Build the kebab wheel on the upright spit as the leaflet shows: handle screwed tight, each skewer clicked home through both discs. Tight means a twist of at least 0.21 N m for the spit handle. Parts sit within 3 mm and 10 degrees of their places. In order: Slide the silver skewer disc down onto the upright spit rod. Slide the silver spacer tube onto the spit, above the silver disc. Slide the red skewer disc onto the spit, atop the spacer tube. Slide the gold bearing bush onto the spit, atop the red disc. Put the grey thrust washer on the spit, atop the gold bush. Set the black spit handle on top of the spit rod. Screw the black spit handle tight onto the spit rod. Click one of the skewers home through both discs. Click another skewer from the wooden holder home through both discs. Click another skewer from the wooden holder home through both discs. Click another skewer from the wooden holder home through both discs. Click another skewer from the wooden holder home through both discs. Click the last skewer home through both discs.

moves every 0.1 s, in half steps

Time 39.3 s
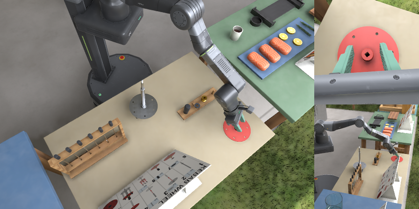C563 R612737347556578471455500411046e532636423

R500524502
R500530502
R500524502
R498518502
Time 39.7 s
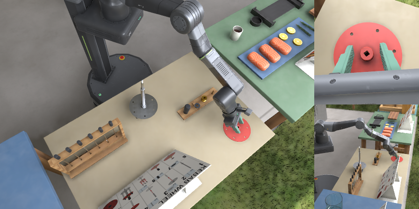C563 R612743346556578471455500411046e533641422

R497514504
R500506502
hold
hold
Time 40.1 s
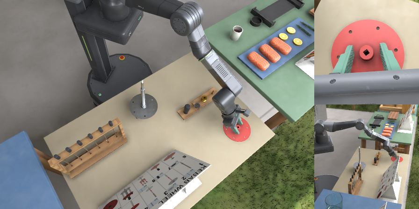C563 R612745346556578471455500411046e533643422

hold
R498498502500500500460
R498498502500500500460
R498498502500500500460
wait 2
R500496502498500500473
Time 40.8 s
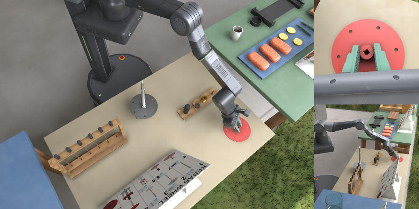C563 R612746347556578471455500411025e533643422

hold
hold
R498486502
R495466503500498500500
R483440506500496498500
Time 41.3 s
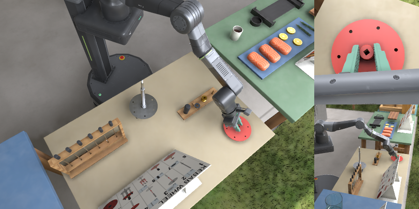C563 R611741347556578472456500410025e533640422

R460420510500494498500
R439414513500490500500
R427416515500488500500
R421422516500486500500
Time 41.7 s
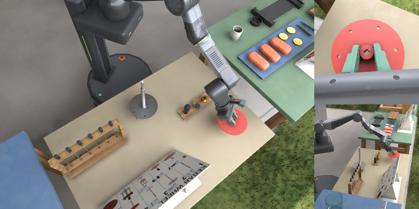C563 R599726349558578475461500408025e525618421

R418424518500484500500
R416426520500484500500
R414426519500484500500
R412428519500482500500
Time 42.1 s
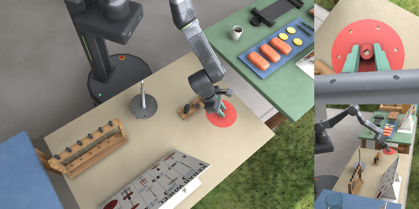C563 R581711352561578482472499404025e512598420

R412430519500480500500
R412432519502480500500
R412432519502482500500
R410432521500482500500
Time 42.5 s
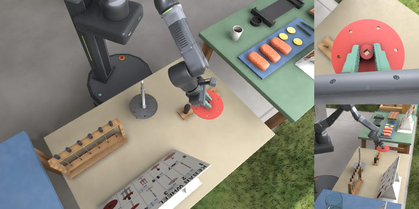C563 R560695356562578492487500401025e498583422

R410434521500482500500
R410434521500482500500
R408436519500482500500
R406436518500484500500
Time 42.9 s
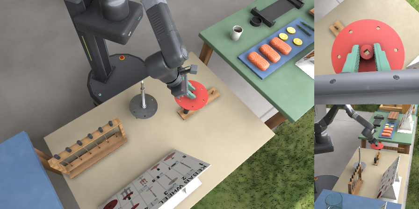C563 R540681360563578500501500400025e484572426

R406438520500486500500
R406438520500486500500
R406440520500488500500
R404444520500492500500
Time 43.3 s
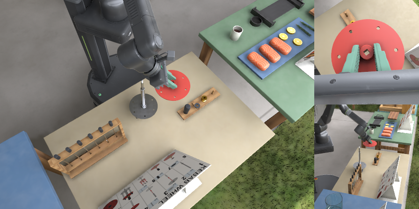C563 R520668364563578506510499400025e472564432

R402446520502494500500
R402454518
R404466518500500500500
R419486516
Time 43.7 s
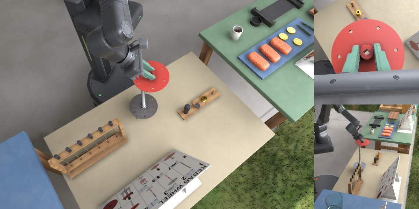C563 R499660368563578507511500401025e461558438

R439510513
R463528507
R483532504
R495524503
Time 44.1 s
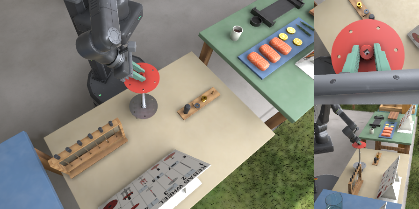C563 R492666369562578507511500401025e458559436

hold
hold
hold
hold
R500506502
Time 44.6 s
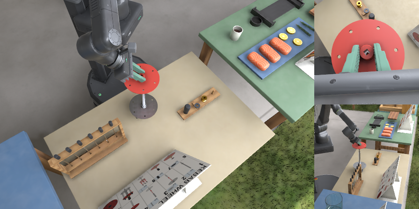C563 R492667369562578507511500401025e458559436

R500516502
R502520502
R500520502
R500518502
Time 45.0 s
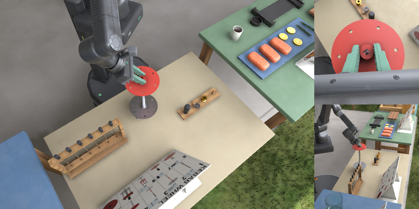C563 R493672369562578507511500401025e458561433

R500518502
R500522502
R500526502
R498534502
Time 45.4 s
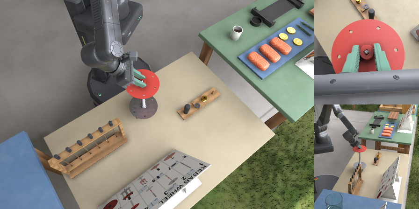C563 R493677369562578507511500401025e459563429

R498540502
R500534502
R500522502
R499510504
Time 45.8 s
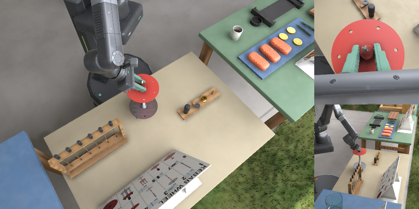C563 R493685368562578507511500401025e459567424

hold
hold
hold
R500500502500500500521
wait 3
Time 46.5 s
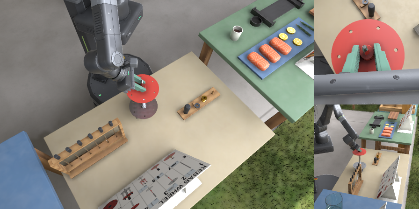C563 R492686369562578507511500401025e459567424

hold
hold
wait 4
R502498502
hold
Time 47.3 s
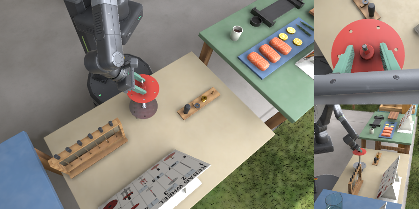C563 R493686369562578507511500401046e459567424

hold
hold
R500480502
R502460502
R511448506
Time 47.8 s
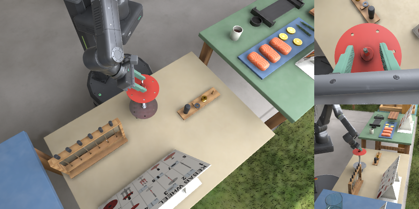C563 R493682369562578507511500401046e459565427

R525450508500498500500
R553464514500496500500
R580480522500494498500
R595494526500492498500
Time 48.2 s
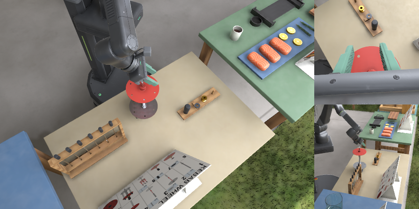C563 R507674372563578509515500401046e464561433

R599504525500494498500
R601512525
R601516527500498498500
R599520527498500498500
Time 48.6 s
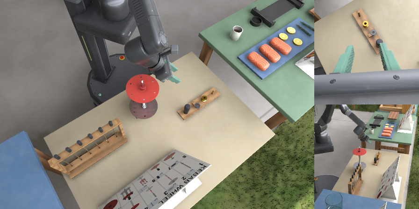C563 R529677378563577511517500401046e475563434

R597524525498502498500
R595530524500504498500
R591538524500504498500
R586548521500506498500
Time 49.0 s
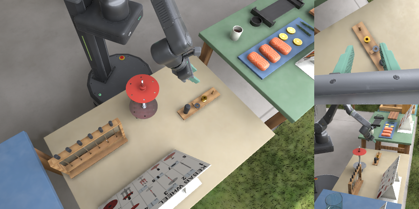C563 R550685382564576509515500401046e487567434

R580558520501508496500
R572570519499510496500
R562578515498512498500
R551586512500512498500
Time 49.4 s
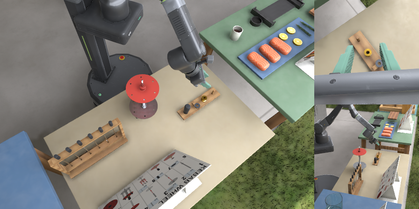C563 R566701386566575505507500400046e499577430

R539592510500512498500
R527596506498512498500
R519596505498512498500
R510590501500510498500
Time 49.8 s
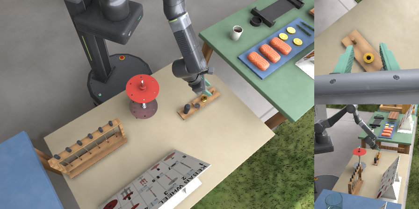C563 R572723387567575499498500400046e509592423

R504576501500508498500
R500554502498506500500
R500534502
R500514502
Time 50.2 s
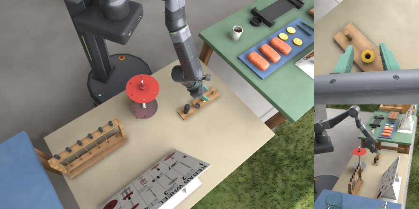C563 R573734387567574496495500400046e513602419

hold
hold
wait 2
R498514502
R496528501
